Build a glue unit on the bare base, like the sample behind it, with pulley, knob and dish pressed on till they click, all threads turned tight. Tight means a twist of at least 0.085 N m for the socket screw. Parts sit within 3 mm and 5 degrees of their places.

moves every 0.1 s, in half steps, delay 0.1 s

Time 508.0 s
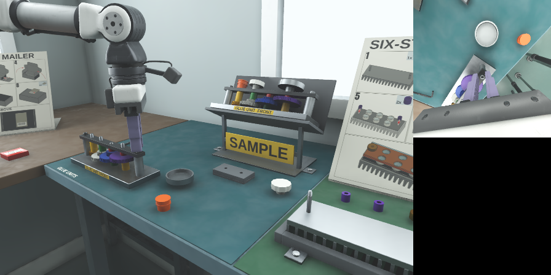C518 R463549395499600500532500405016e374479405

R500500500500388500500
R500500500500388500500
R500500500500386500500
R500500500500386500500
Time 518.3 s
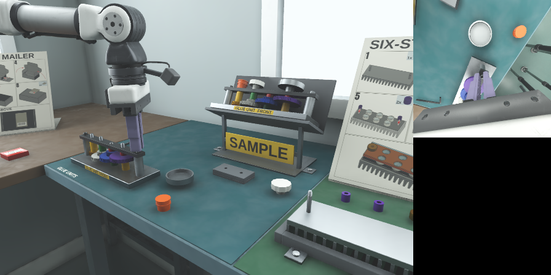C518 R463550394500600500475500403008e374483406

R500500503500612500500
R500500503500612500500
R501500501500612500500
R501500501500614500500e501514501
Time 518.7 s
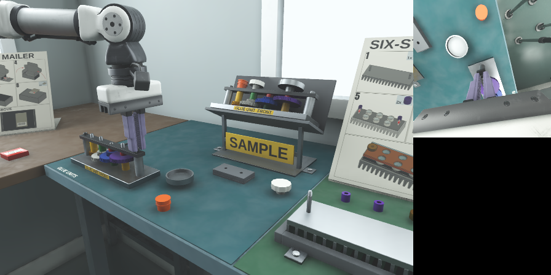C518 R463550394500600500414500450008e374485406

R501500501500614500500
R500500503501614499500
R500500503501612499500
R501500501500612500500
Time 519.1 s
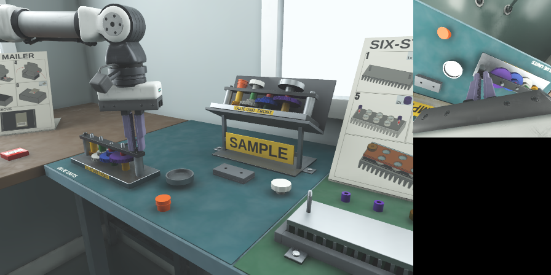C518 R463550394500600500404500527008e373487406

R501502501501614501500
R501502501501614499500e501516501
R501502501501614499500
R501502501501612499500
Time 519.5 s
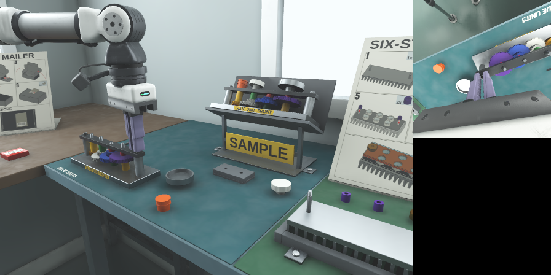C518 R463550394500600500451500587008e373489406

R501502501500590500500
R501500501500548500500
hold
hold
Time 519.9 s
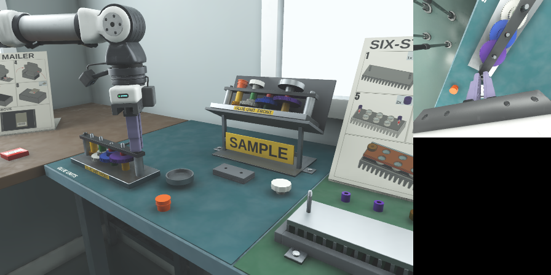C518 R463550394500600500500500600008e373490406

hold
R501500501500498500510
R501500501500498500508
hold
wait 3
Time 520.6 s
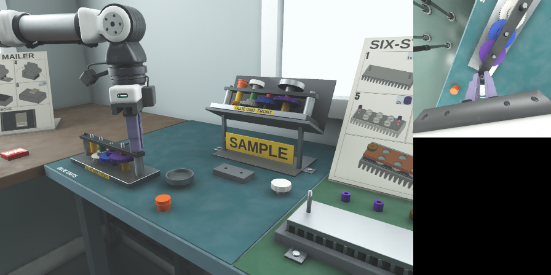C518 R463550395500600500500500600016e373490406

R500500500500476500500
R500500500500434500500
R500500500500402500500e499498499
R500500500500388500500
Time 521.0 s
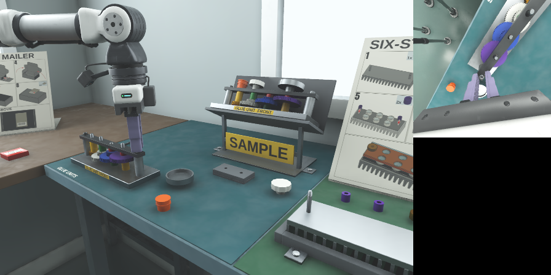C518 R463550395500600500471500596016e373489406

R500500500500386500500
R500498500500386500500
R499502499500388500500
R500502500500388500500e500494500
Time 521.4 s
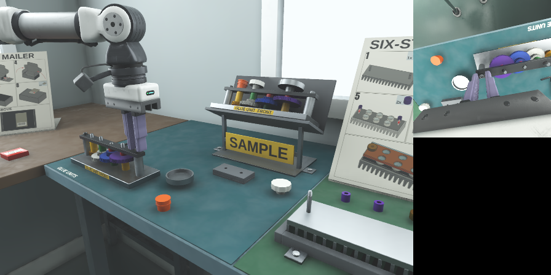C518 R463550395500600500412500547016e373487406

R500500500500386500500
R501500499500386500500
R500500500500386500500
R500500500500388500500
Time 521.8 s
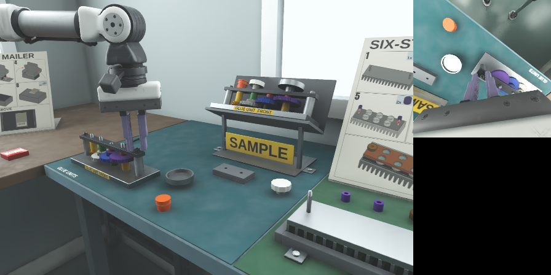C518 R463550395500600500405500470016e374485406

R500500500500386500500e500492500
R500500500500386500500
R500500500500386500500
R500500500500388500500
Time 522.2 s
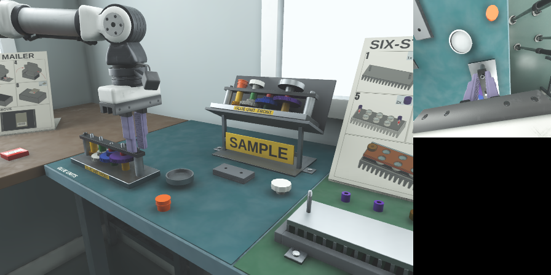C518 R463550395499600500455500411016e374482406

R500500500500388500500
R500500500501386499500
R500500500501386499500
R500500500500386500500
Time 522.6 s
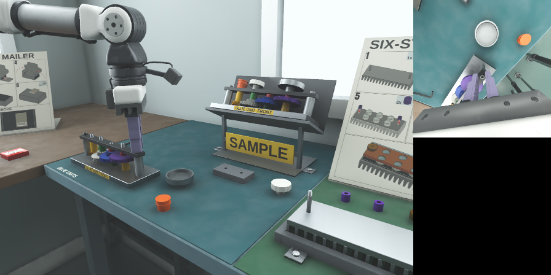C518 R463550395500600500532500405016e374479405

R500500500500388500500
R500500500500388500500e501490499
R500500500500386500500
R500500500499386499500
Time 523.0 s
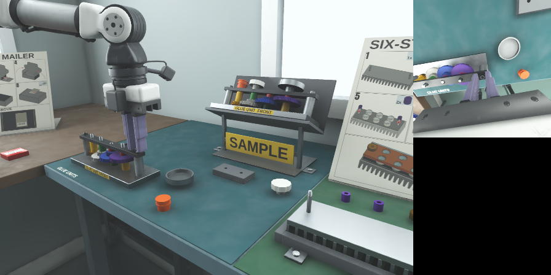C518 R463550395500600500590500456016e375477405

R500500500500386500500
R500500500500386500500
R500498500500410500500
R500498500500454500500
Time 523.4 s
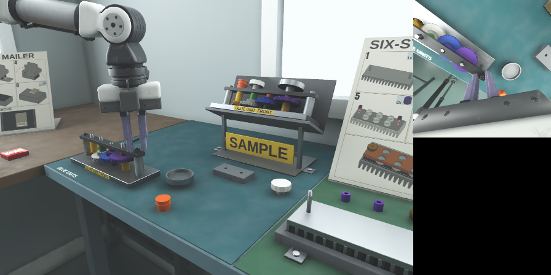C518 R463550395500600500594500533016e375473404

R500500500500486500500
hold
R500500500500500500484
hold
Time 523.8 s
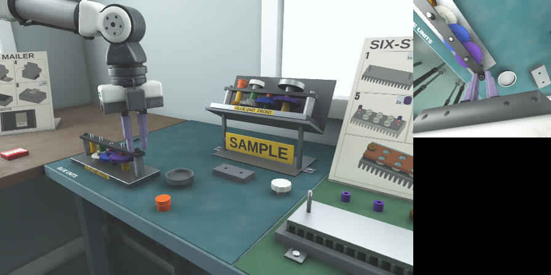C518 R463550395500600500590500544016e375472404

hold
hold
hold
hold
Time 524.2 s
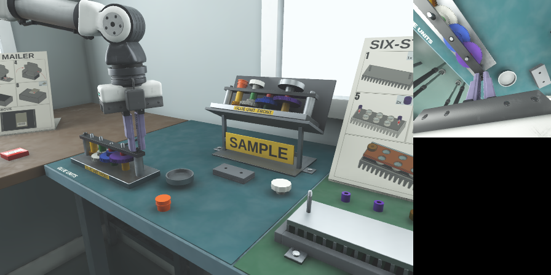C518 R463550394500600500590500544008e375472404

R501502501500524500500
R501502501500566500500
R501502501500600500500
R501502501500612500500e494526505
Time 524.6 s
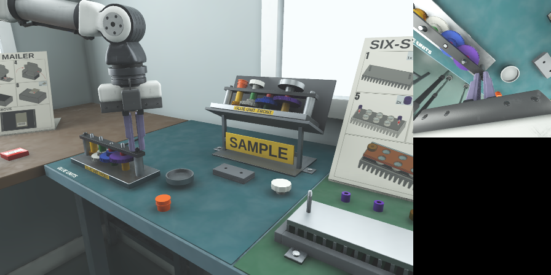C518 R463550394500600500600500507007e375474405

R500502500500614500500
R500502500500614500500
R500502500500614500500
R500502500500614500500
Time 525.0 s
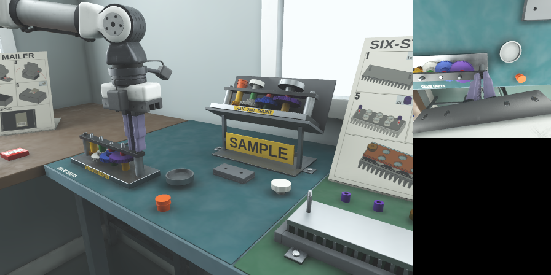C518 R463550394500600500575500434007e374478405

R500502500500614500500
R500502500500614500500e497522503
R500502500500614500500
R500502500500614500500
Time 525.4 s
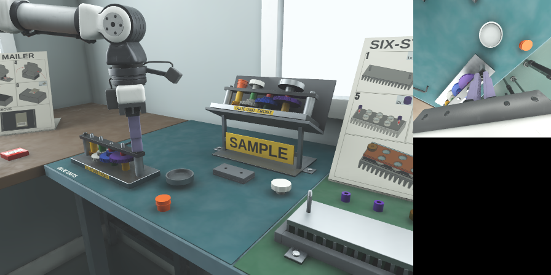C518 R463550394500600500505500400007e374481406

R500502500500612500500
R501502501500612500500
R501502501500614500500
R500502503500614500500e499518501
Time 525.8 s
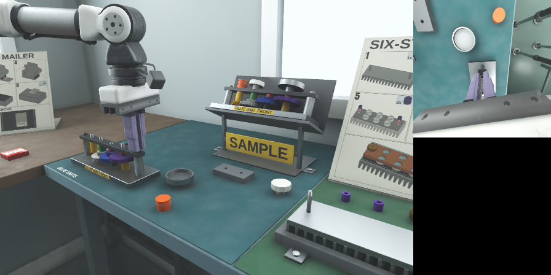C518 R463550394500600500432500427007e374483406

R500502503500614500500
R501502501500612500500
R501502501500612500500
R501502501500614500500
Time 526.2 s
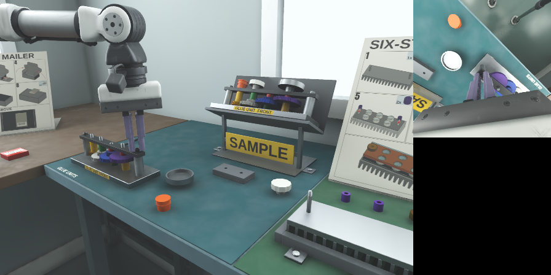C518 R463550394500600500400500497007e374486406

R501502501500614500500
R501502501500614500500e499514501
R501502501500612500500
R501502501500612500500
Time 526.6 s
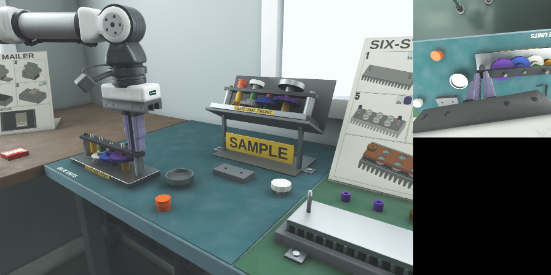C518 R463550394500600500428500569007e374488406

R501502501500614500500
R501502501500614500500
R501502501500590500500
R501502501500548500500
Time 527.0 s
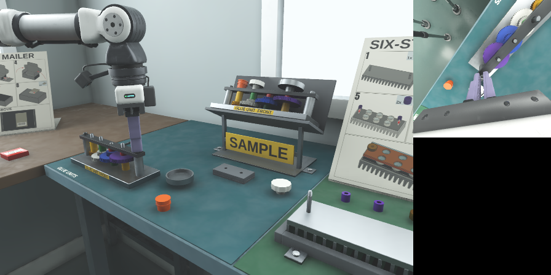C518 R463550394499600500494500600007e374489406

hold
hold
hold
R501502501500498497510
R501502501500498497508
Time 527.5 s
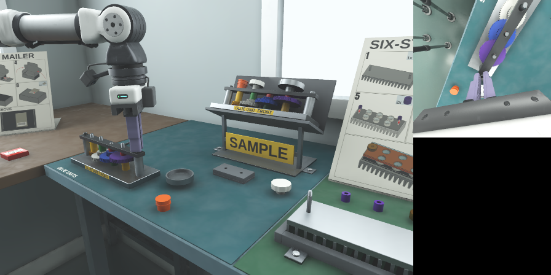C518 R463550394499600500500500600007e373489406

hold
hold
hold
hold
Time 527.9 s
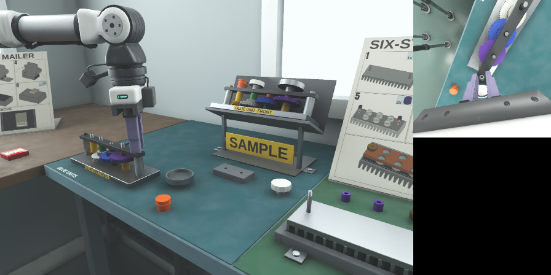C518 R463550395501600500500500600016e373490406

R500500500500476500500
R500500500499434501500e501502501
R500500500499402501500
R500500500500388500500
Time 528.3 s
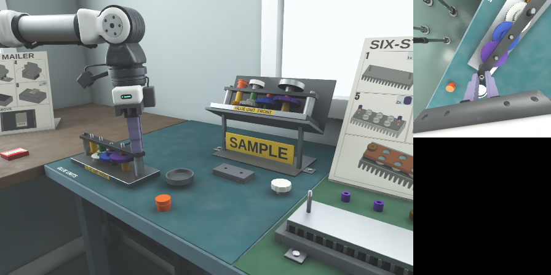C518 R463550395500600500471500596015e373490406

R500500500500386500500
R500500500500386500500
R500500500500388500500
R500500500500388500500
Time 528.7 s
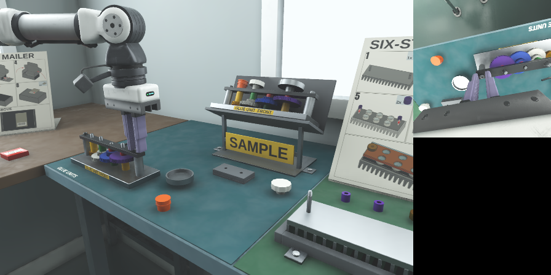C518 R463550395500600500412500547015e373487406

R500498500500386500500
R500500500500386500500
R500500500500386500500
R500500500500388500500
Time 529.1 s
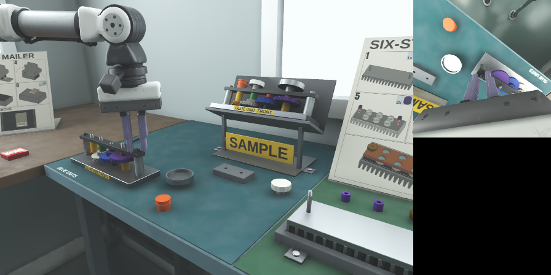C518 R463550395500600500405500470015e374485406

R500500500500388500500e500494500
R500500500500386500500
R500500500500386500500
R500500500500386500500
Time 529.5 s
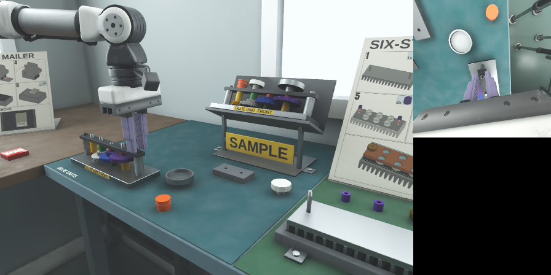C518 R463550395499600500455500411015e374483406

R500500500500386500500
R500500500501386499500
R500500500501388499500
R500500500500388500500
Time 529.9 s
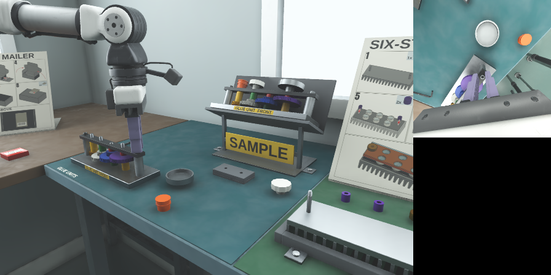C518 R463550395499600500532501405015e374480406

R500500500499386499500
R500500500499386499500
R499500499500386500500
R500500500500388500500e506486497
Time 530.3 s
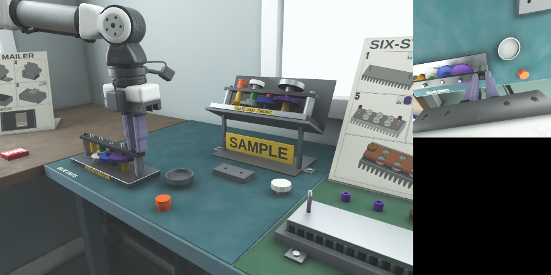C518 R463550395500600500590500457015e374476405

R501500499500388500500
R500500500500386500500
R500498500500410500500
R500498500500452500500
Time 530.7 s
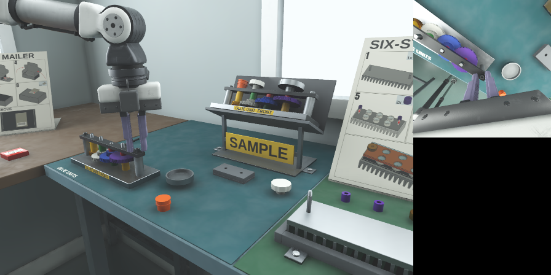C518 R463550395500600500594500533015e375473404

R500500500
hold
R500500500500502500485
R500500500
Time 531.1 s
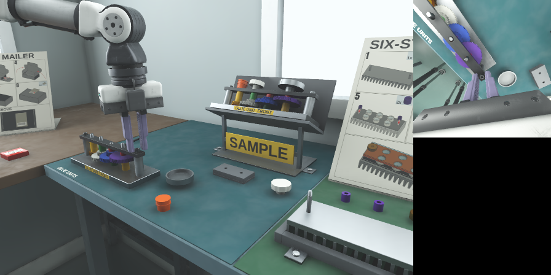C518 R463550395500600500590500544015e375473404

hold
hold
hold
hold
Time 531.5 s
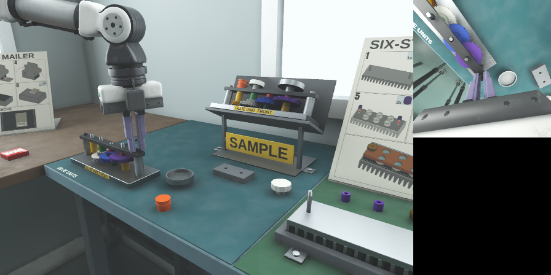C518 R463550395500600500590500544008e375473404

R501500501500524500500
R501500501500566500500
R501500501500598500500e494526505
R500500500500612500500
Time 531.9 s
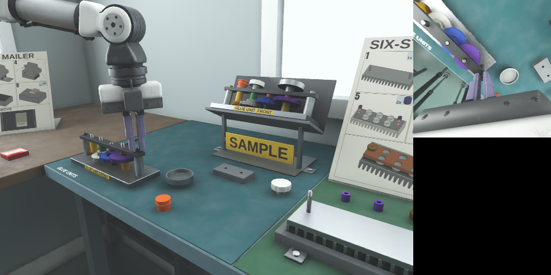C518 R463550395500600500599501516008e375475405

R500500500500612500500
R500502500500612500500
R500502500500614500500
R500502500500614500500
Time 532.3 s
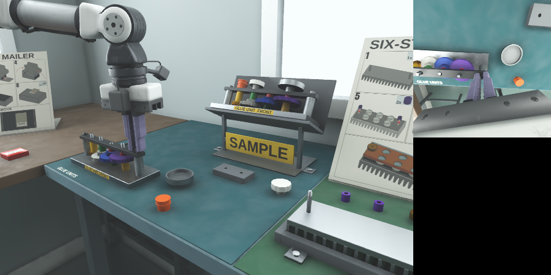C518 R463550395499600500581500442008e375478405

R500502500500614500500
R500502500500614500500
R500502500500614500500e497522503
R500502500500612500500
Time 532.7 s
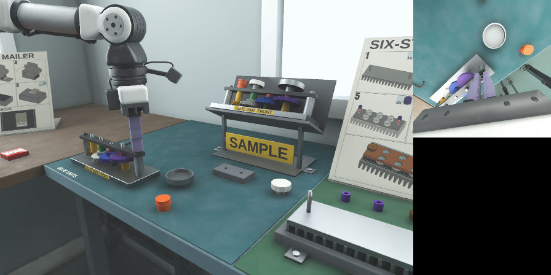C518 R463550394499600500514500401008e374481406

R500502500500612500500
R500502500500614500500
R500502503500614500500
R500502503500614500500
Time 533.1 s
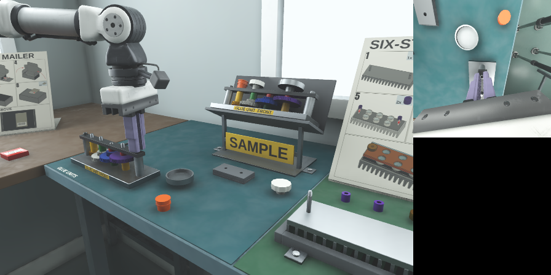C518 R463550394500600500440500420008e374484406

R500502503500612500500e499520501
R501502501500612500500
R501502501500614500500
R501502501500614500500
